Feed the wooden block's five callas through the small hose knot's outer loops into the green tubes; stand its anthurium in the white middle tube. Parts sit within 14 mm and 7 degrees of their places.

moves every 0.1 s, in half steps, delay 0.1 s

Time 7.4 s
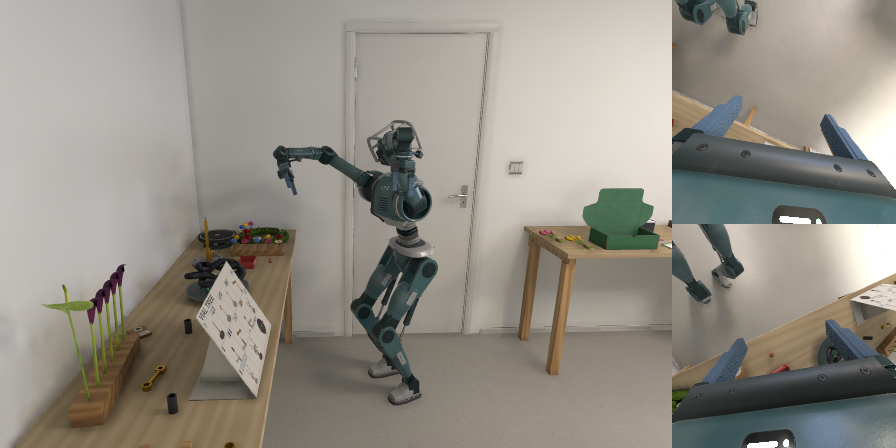C516 R444612800533577445478449417110e484576876 L562587675500600501536501407110e557549747

R475542511467554442500e486578579
R471534519473550445500e496570570
R473526523478542453500e503556560
R477520521484532463500e506544546
R485512515491522476500
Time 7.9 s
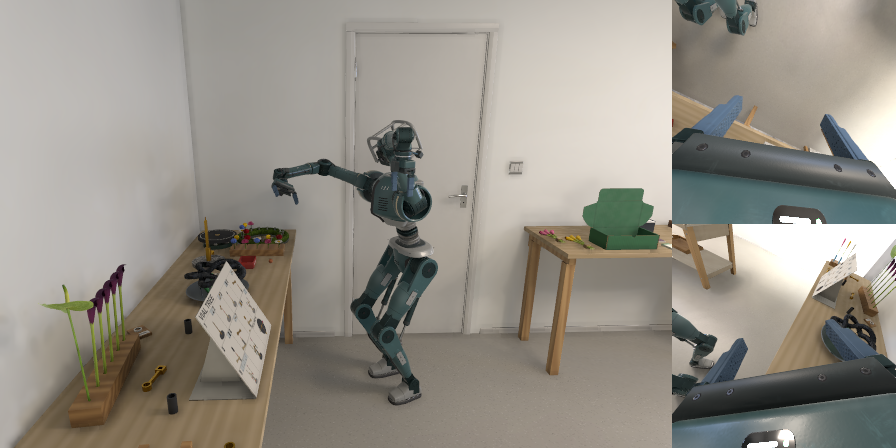C516 R437622805528540413421457455110e481596897 L562587675500600501536501407110e557549747

R492506508495512488500
hold
hold
hold
L521490485498504492500
L544480468493508484500
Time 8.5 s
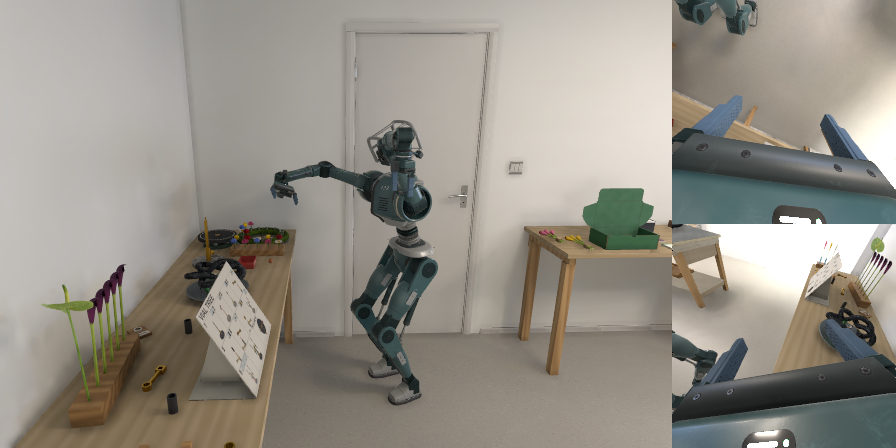C516 R435624806524534409415463463110e482599901 L562587675500600501536501407110e557549747

L562470453491510478500
L573462444489514475500e522500459
L577456444489516473500e526500461
L579448446487516471500e526502461
L577444446487516471500e526504463
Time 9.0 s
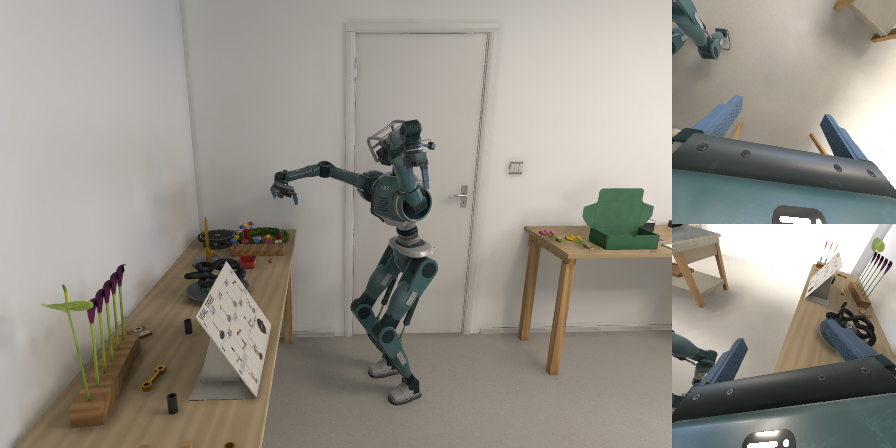C516 R435623806524535409415463463110e482599901 L579578662520598491524486404110e562549738

L575442448487514471500e526504463
L572440452487514471500e528504465
L566440457489514473500e528506467
L552448465491512478500e525506473
L537462476493508482500e519504481
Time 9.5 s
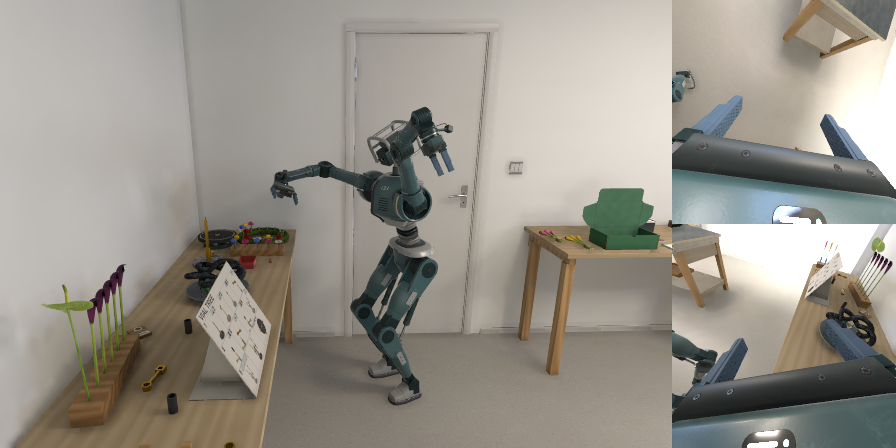C516 R435624806524535409415463463110e482599901 L600562648542587475504471405110e570550727

L519480489496504490500e510502492
L504494496e502500498
hold
hold
L500500500
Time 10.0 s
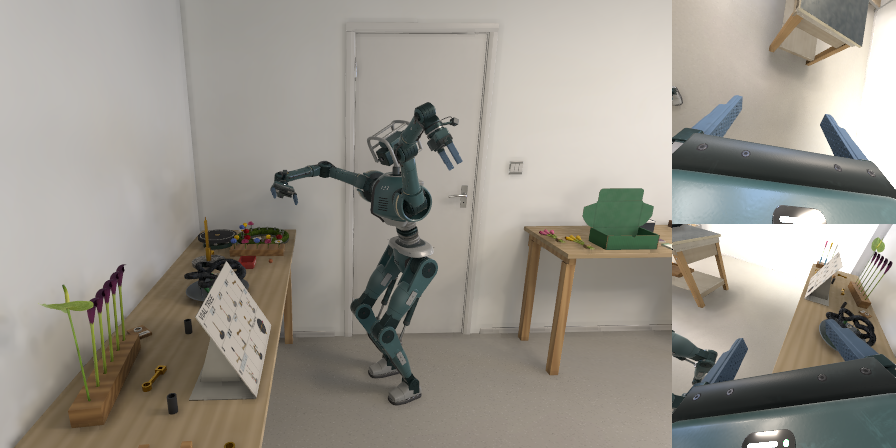C516 R435623806524535409415463463110e482599901 L605556645548582470498467406110e572551724

hold
L502502500502502498500
L504504498504504496500
L506506496504504492500
L510508494505506490500
L512510495507508488500e484508495
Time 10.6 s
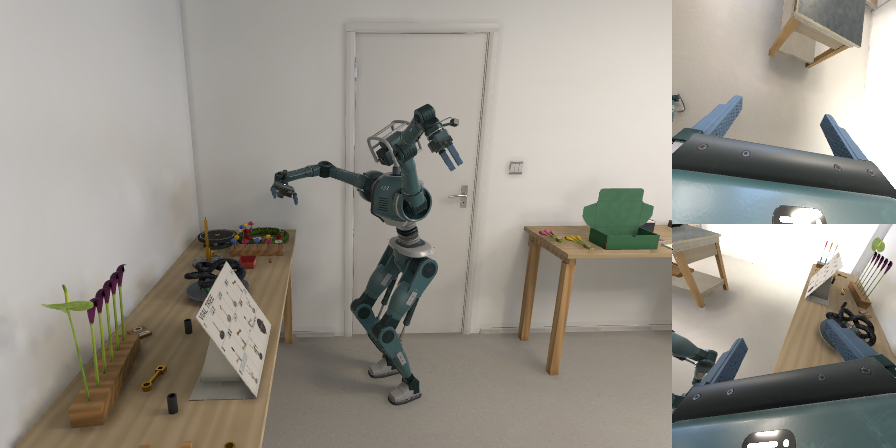C516 R435624806524535409415463463110e482599901 L606557644551581471493470405110e572551724

L516512493509508486500e480510493
L518512493511510483500e480510493
L522512493513512481500e480512493
L524510495513512479500e478514491
L526510497515512477500e476516491
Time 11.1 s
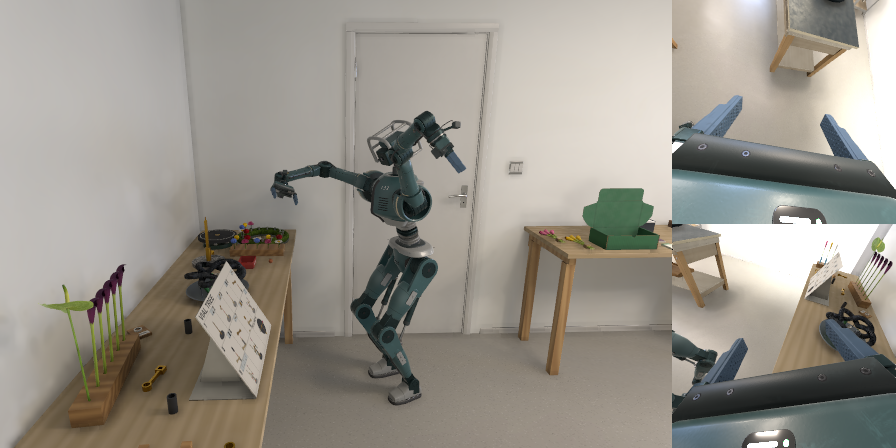C516 R435624806524535409415463463110e482599901 L611561642560575473480482404110e567554723

L530510498519514475500e474518491
L534506500521514473500e471518489
L536504504523514471500e469522490
L536500508526514469500e469524490
L539494512528514467500e467526490
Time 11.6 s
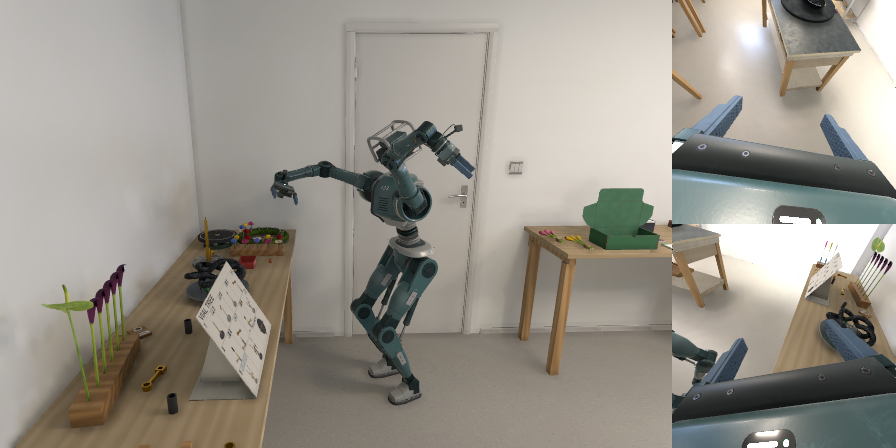C516 R435624806524535409415463463110e482599901 L620563642575562478466508406110e559559720

L541488516530514464500e467530488
L539482520532512464500e465534488
L537474526534512462500e465536488
L536466532538510460500e465538490
L530458541540508460500e465542490
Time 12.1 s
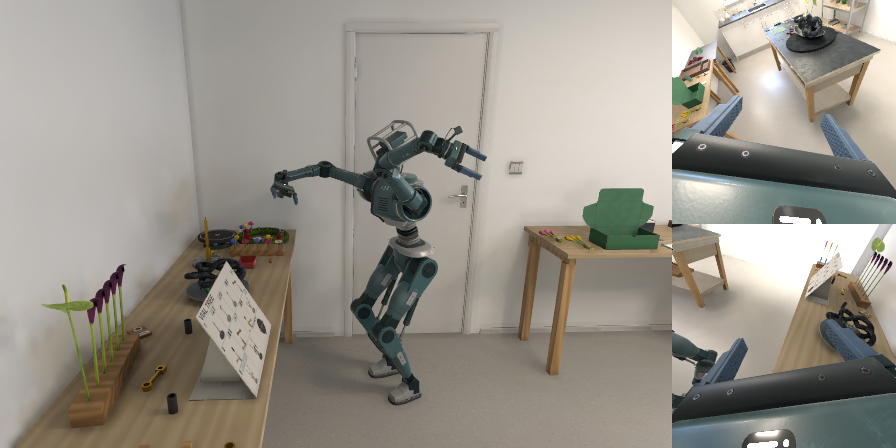C516 R435624806524535409415463463110e482599901 L631558648590539483464548420110e550567717

L524450545542504458500e465546488
L521440551544502454500e467552486
L519424555543500446500e469560482
L514410549539496438500e479564475
L510406534529496436500e494560466
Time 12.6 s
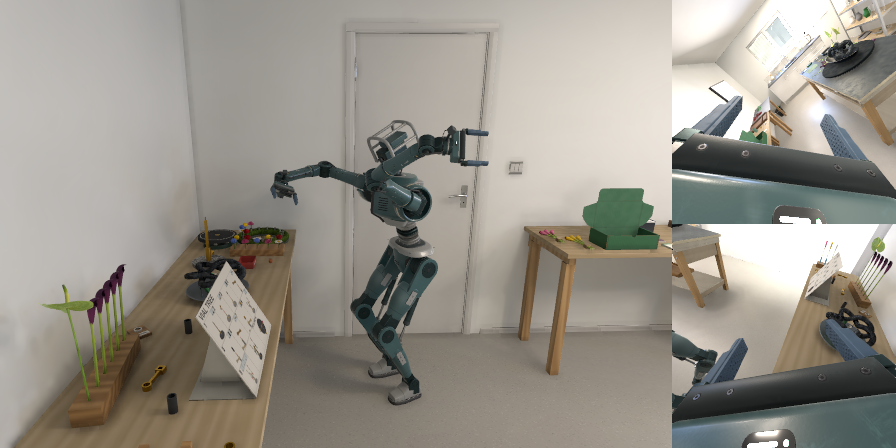C516 R435623806524535409415463463110e482599901 L638540662599499489495585448110e541581713

L507410516517500439500
L500414502511504439500
L492420494511506441500
L479424489511508441500
L467430486515510441500
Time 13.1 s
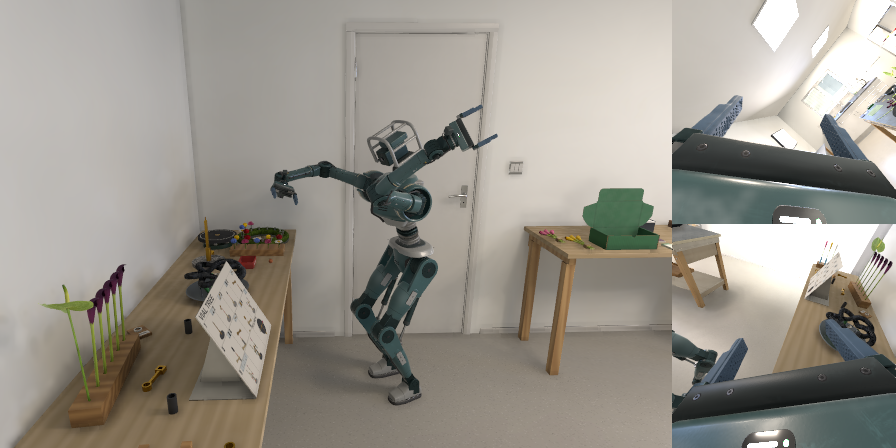C516 R435623806524535409415463463110e482599901 L637516665583447484544580460110e543594704

L455438484519508441500
L445448481523508443500
L437460475527508443500
L433472473531506442500
L428486470535504444500
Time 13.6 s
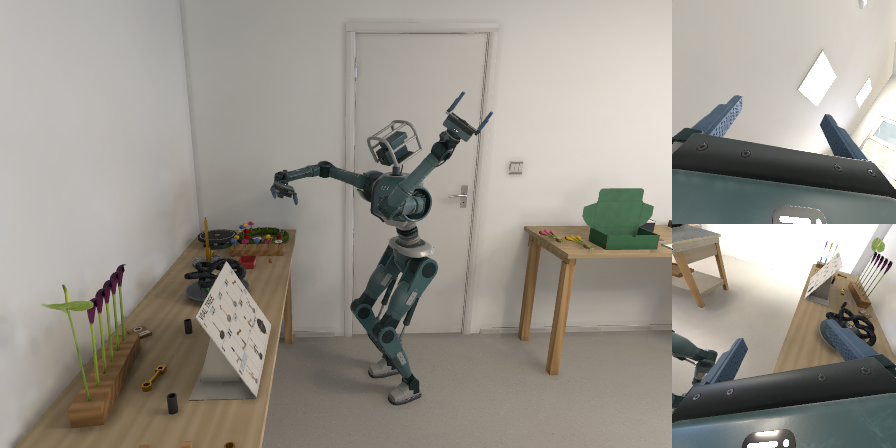C516 R435624806524535409415463463110e482599901 L622501660541416464580552470110e554605693

L426500468537502446500e561530471
L424510472539498442500e573528470
L429510484537486436500e583516474
L440496505523474433500e599506477
L453482516509464431500e609500483
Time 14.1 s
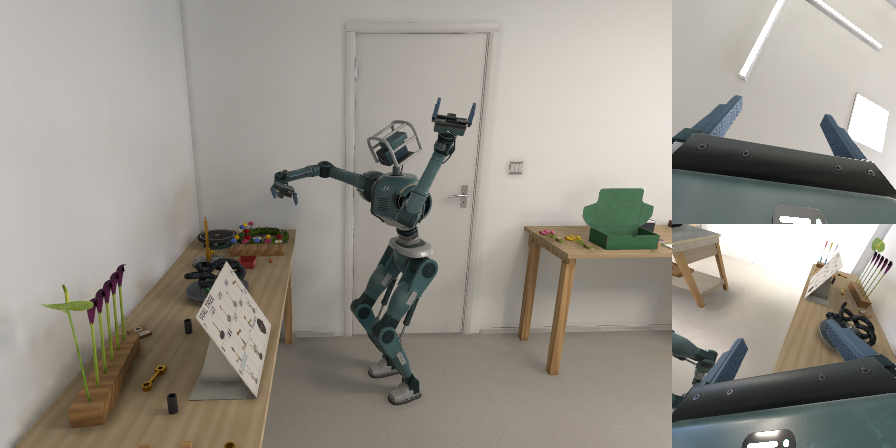C516 R435624806524535409415463463110e482600901 L602501654498423436599507488110e572612685

L459480516499460432500e612490492
L454492504496460430500e606492501
L439512491498460426500e596496507
L419534484502460426500e579502510
L401556481502462426500e561504511
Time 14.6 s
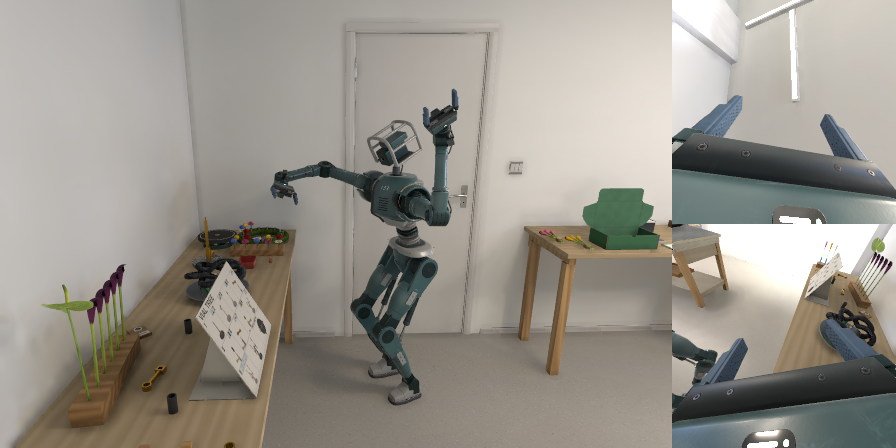C516 R435623806524535409415463463110e482599901 L587500655474433430579444524110e601611683

L391574479502466424500e547504512
L395588473504468426500e539504510
L406600469504470428500
L418612468506472428500
L432620465508476429500e533506510
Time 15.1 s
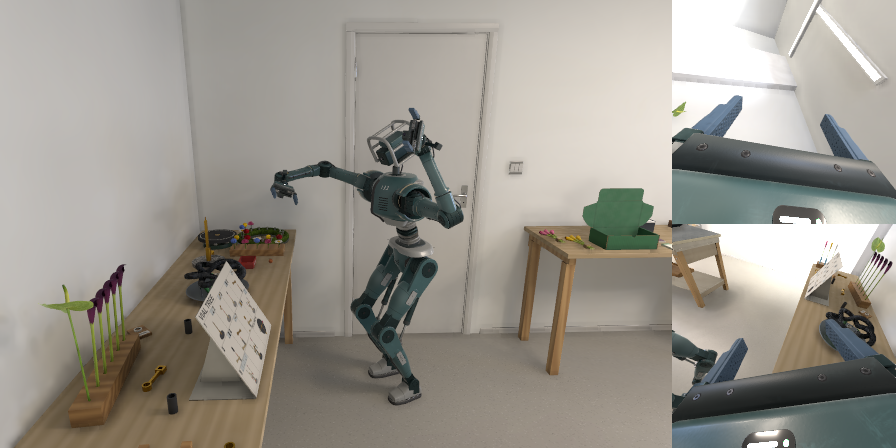C516 R435623806524535409415463463110e482599901 L559524648460460417512408539110e614612686

L448624465509478433500e535504512
L462628466509480435500e535504512
L472628469509484437500e531506510
Re500500502 L485630473511486439500e525510511
L495626476511486443500e525508511
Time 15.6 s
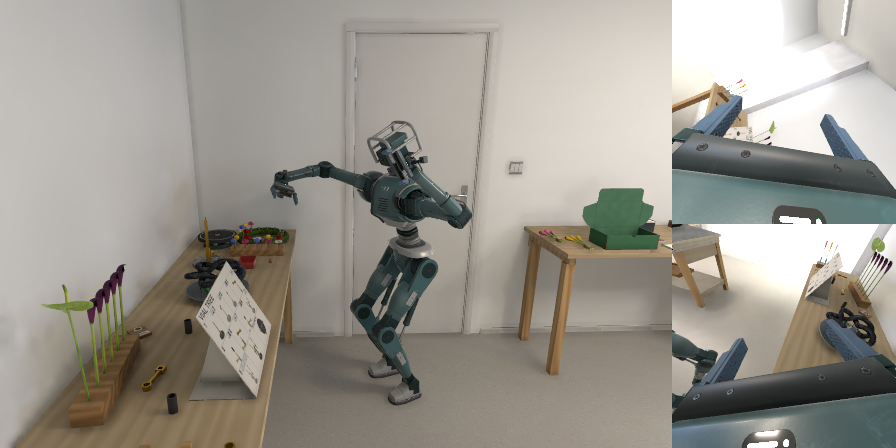C516 R435623806524535409415463463110e482600901 L547560639462492408448420529110e624614690

L503624480513488447500e525506511
L509622484513490449500e523506511
L515612489514492453500e525506513
L520604493514494457500e521504511
L522598497514496459500e521506511
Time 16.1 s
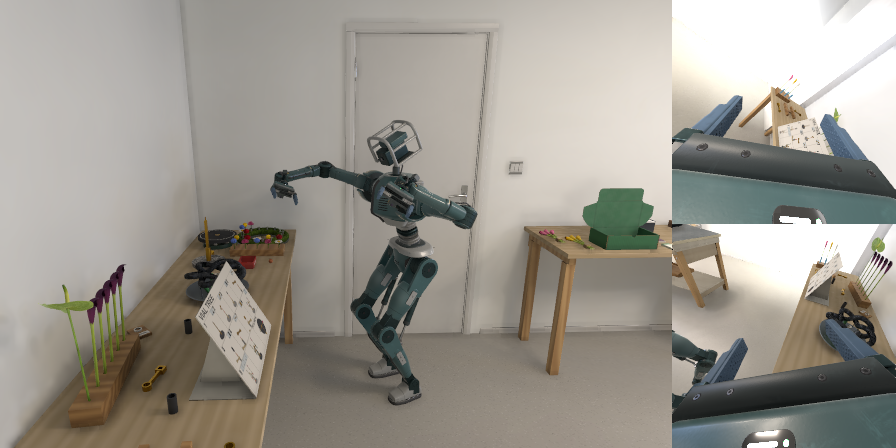C516 R435624806524535409415463463110e482600901 L550593635474518405413452515110e631615693

L524588501514496463500e514504509
L526580501512496467500e514502509
L524572503511498471500e514504507
L522562505511498475500e512504507
L520552507509498478500e510502505
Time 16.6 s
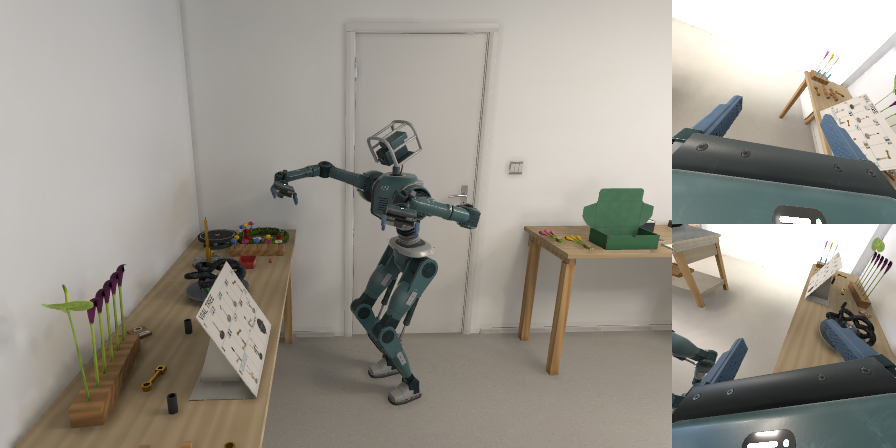C516 R435623806524535409415463463110e482600901 L556616635486535407402481508110e636617696

L518544507509500482500e510500507
L516536505507500486500e508500506
L512528503505500490500e504502502
L508518502504500494500e504502502
L504508502502500496500e500500500
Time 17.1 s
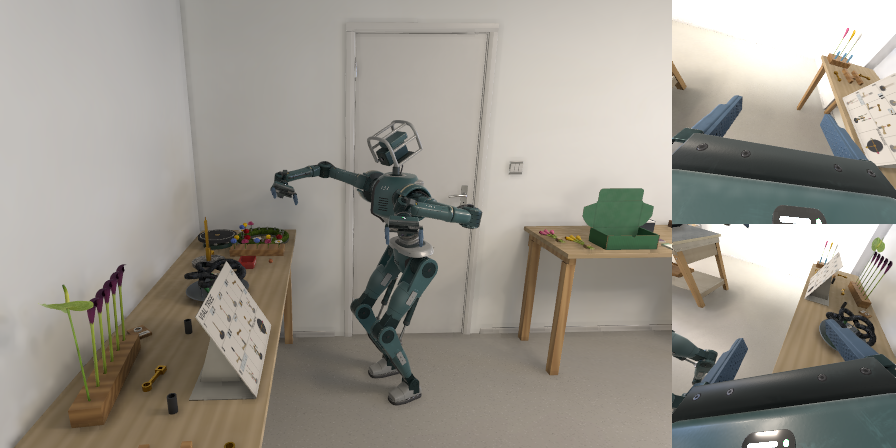C516 R435624806524535409415463463110e482600901 L561626636492542410400495507110e638617698

Le498500500
hold
L500500500
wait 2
B502502497
B506506493
B510510488
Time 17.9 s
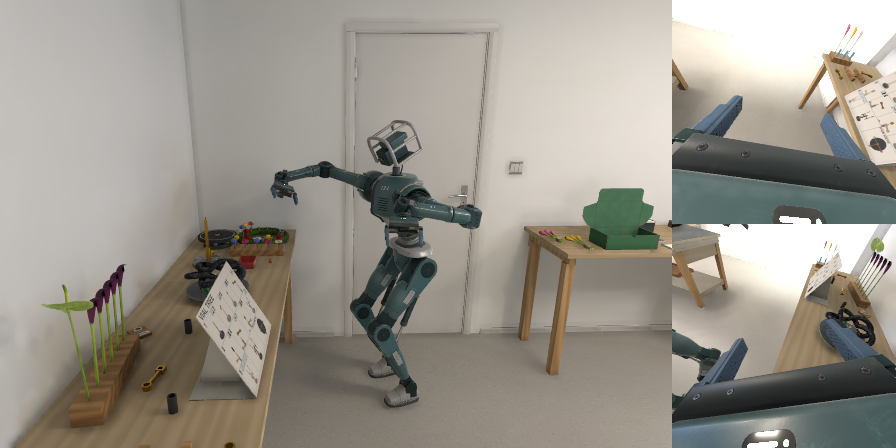C516 R435623807524535409415462463110e482600901 L560626636492543410400497508110e638617698

B513513484
B516517479
B520520475
B523523472
L498502498 B526526469
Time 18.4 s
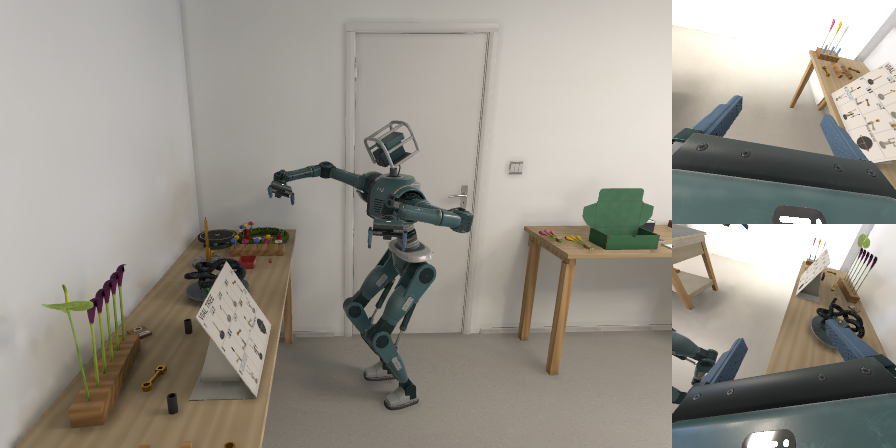C516 R429623806517535408412463470110e484600897 L541626627485543411401497515110e625617684

B529529465
B531530462
B533532460
B534533458
B535534456
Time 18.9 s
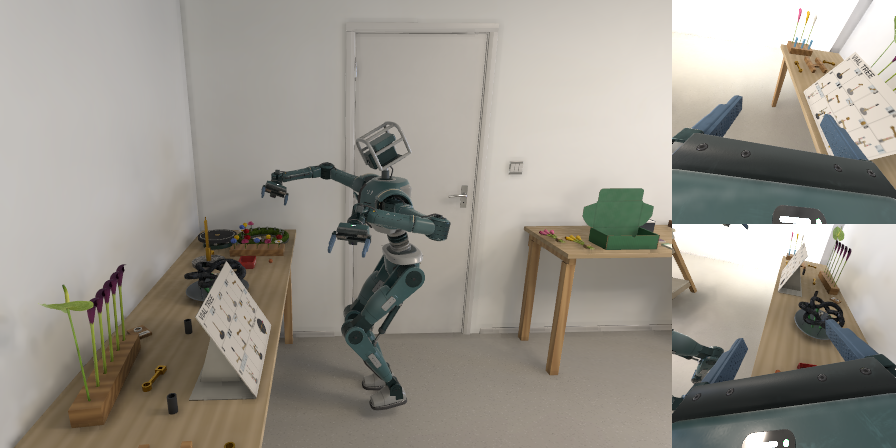C516 R418623807503535406409463483110e485600890 L503626613472543414404497529110e596617659

B536535455
B537536455
B538536455
B537536455
B536535456
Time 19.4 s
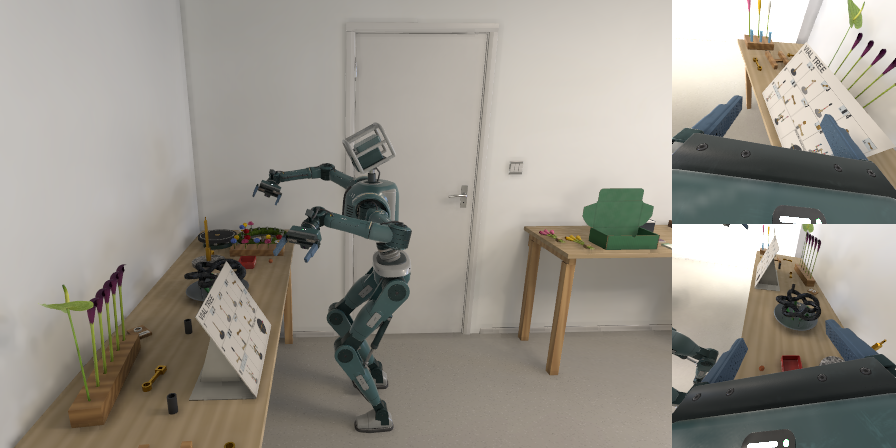C516 R406623810487535407407463499110e486600880 L455627604458543420411497546110e555617633

B535534457
B533532459
B531531462
B529529465
B527526467
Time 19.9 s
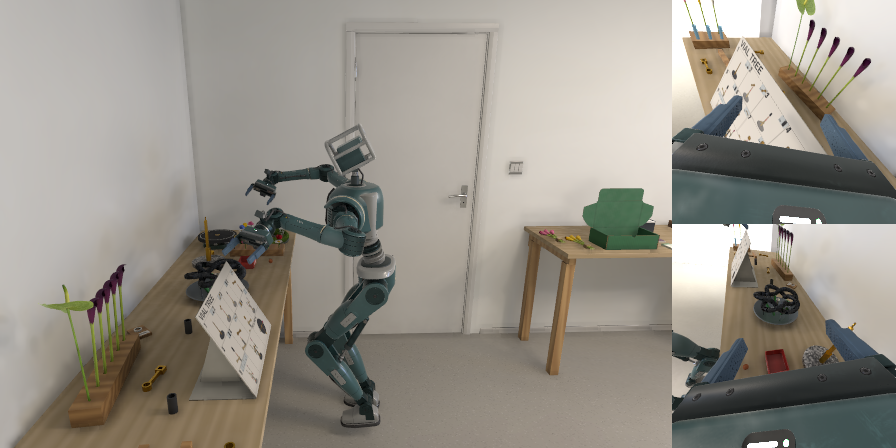C516 R395624815472535410408463514110e486600871 L411627604445543428419497559110e513617616

B524523470
B520520474
B517518479
B514514483
B510510487
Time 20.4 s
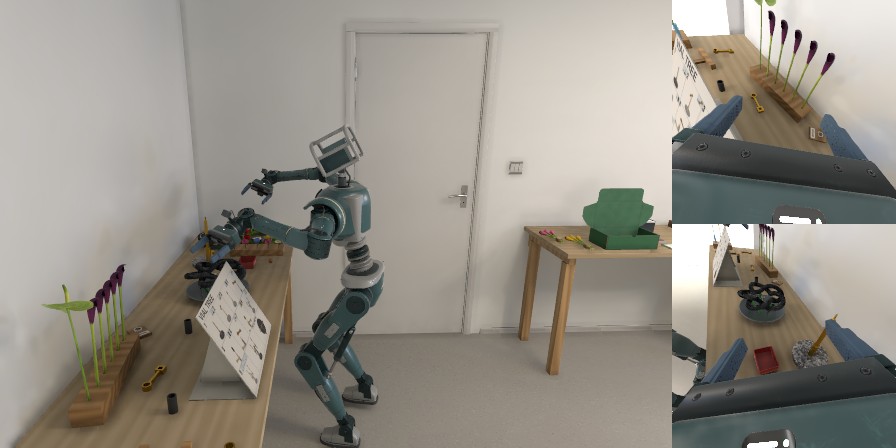C516 R389623819463535414410463523110e484600865 L383627607438543434426497567110e484617609

B506507492
hold
hold
hold
hold
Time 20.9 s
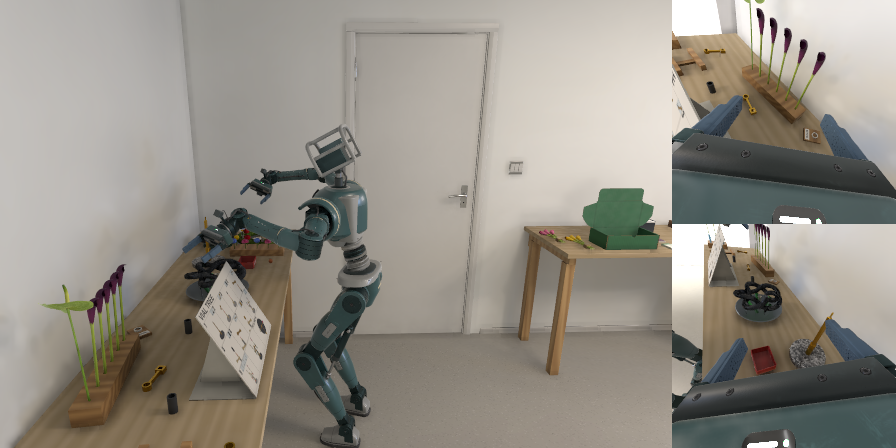C516 R388623820462535414411463525110e484600863 L378627608437543435427497568110e477617607

hold
L482510493500500500460
L459518486500500500460
L441526479500502500460
L429532476500502500460
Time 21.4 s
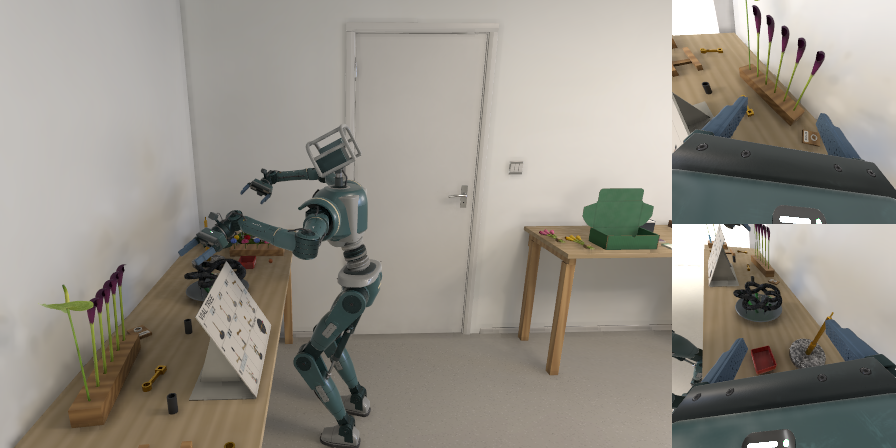C516 R388624820462535414411463525110e484600863 L372629606437543435427497569092e474617608

L423536474500502500460
L420536472498502500460
L422536472498502500464
L422534472
L425534474
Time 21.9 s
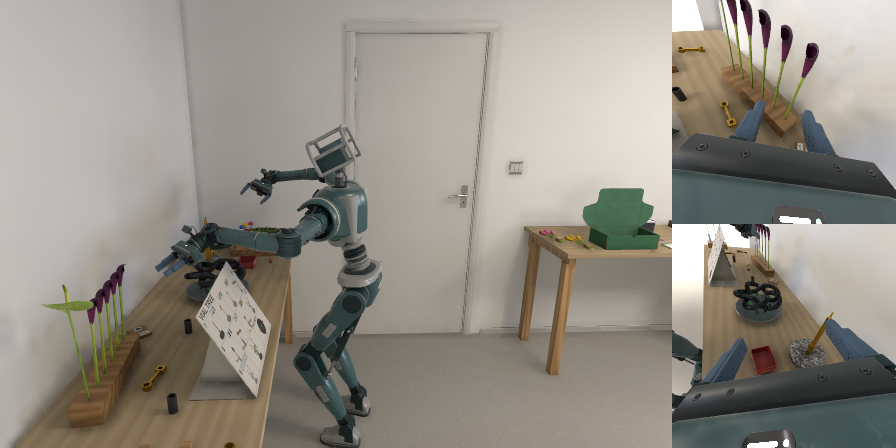C516 R388624820462535414411463525110e484600863 L351639599436543436428497570047e459617610

L429532476
L443526481
L461518486
L480508493
L494502498
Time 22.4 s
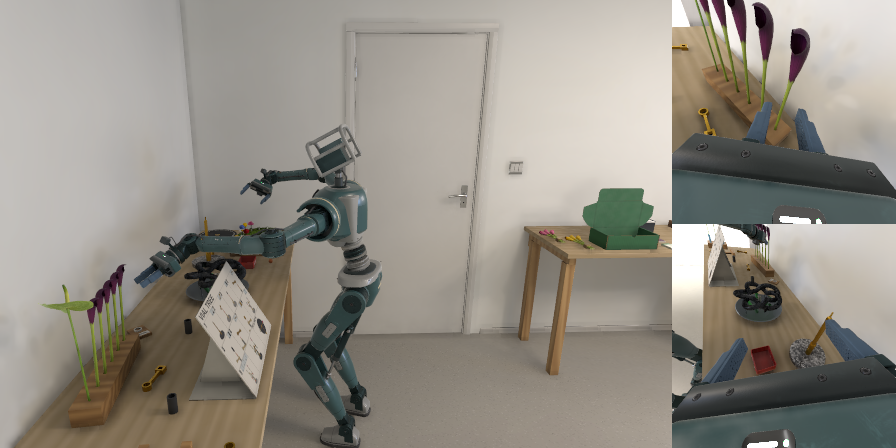C516 R388624820462535414411463525110e484600863 L335646593436543436428497570034e445618616

hold
hold
hold
L481510481500502500500
L464522462500502500489
L456530454
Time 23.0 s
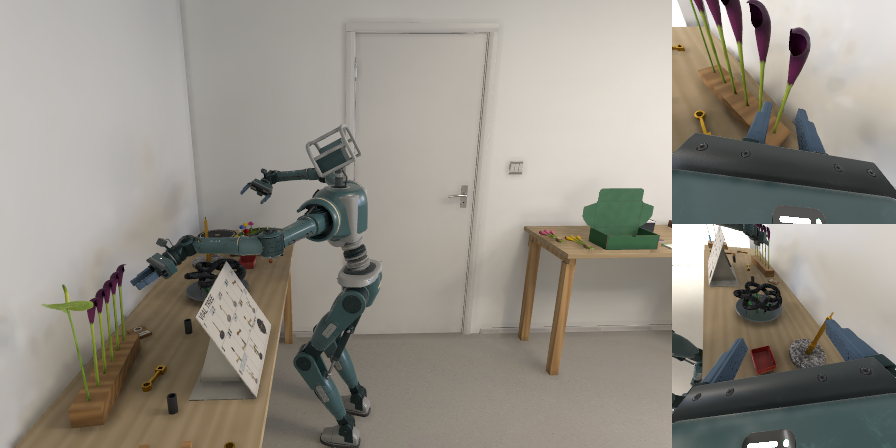C516 R388623820462535414411463525110e484600863 L332648590435542436429497570034e443619617

L456530454
L464524464
L473518475e471502523
L485508487
L496500496
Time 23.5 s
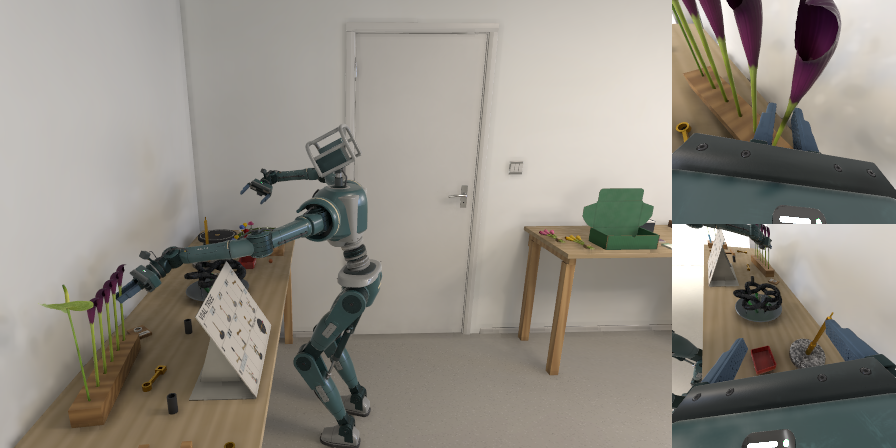C516 R388623820462535414411463525110e484600863 L322654581435542437429497570023e433621624

hold
L500500500500500500485
hold
hold
hold
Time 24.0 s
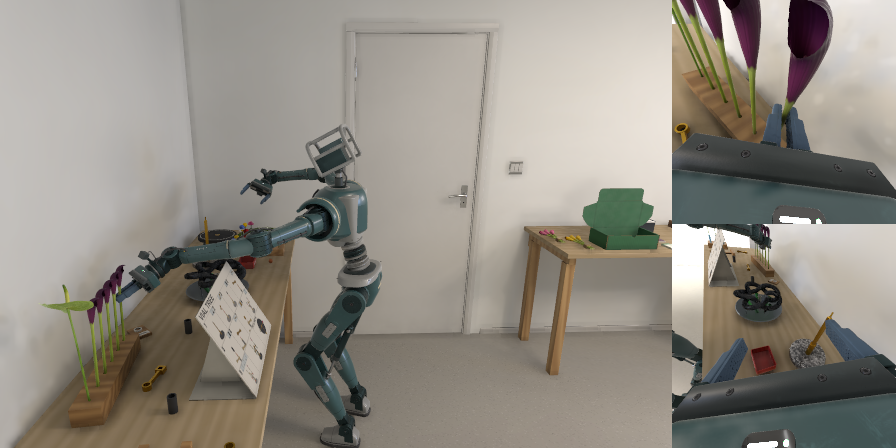C516 R388624820462535414411463525110e484600863 L322654581435542437429497570007e432621624

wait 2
L502476500
L504452500
L504438506500502500500
L505436518
L506438544498506498500
